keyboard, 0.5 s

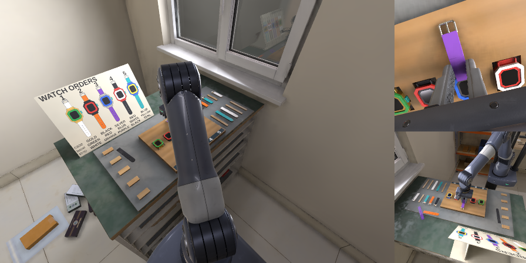R -123 614 650, 0 100 -1, 70 1 72, 19. Base. Head -43 46. Camera 1530, 0 72 69, 100 0 0

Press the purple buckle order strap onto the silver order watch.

> d1 f7 x9
